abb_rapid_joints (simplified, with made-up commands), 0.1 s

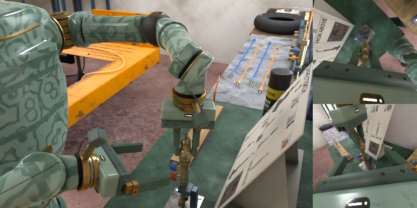R joints 68 47 -80 120 -164 26 -139, 496 -23 209, 55 79 -26, 82 -57 0, 110. L joints 100 16 -93 73 130 -109 25, 541 72 192, -1 0 -100, -92 -39 1, 28. Torso joints 373. Base. Camera 719 -432 602, -39 78 -48, 90 44 -1
T_ROB_R: MoveAbsJ [67.5,47.1,-79.8,120.0,-163.5,25.6,-139.0], v10, fine, tool0;
T_ROB_R: g_MoveTo 110.0;
T_ROB_L: MoveAbsJ [99.8,15.6,-92.9,72.7,130.3,-109.4,25.0], v10, fine, tool0;
T_ROB_L: g_MoveTo 28.4;
Set_torso [373.5];
Set_base [0.0,0.0,0.0];

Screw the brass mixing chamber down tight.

T_ROB_R: MoveAbsJ [67.5,47.0,-79.8,120.0,-163.6,25.6,-139.0], v10, fine, tool0;
T_ROB_L: MoveAbsJ [95.8,16.1,-86.7,73.3,127.8,-114.2,-1.7], v300, fine, tool0;
T_ROB_L: g_MoveTo 23.6;
Set_base [0.1,0.1,0.0];
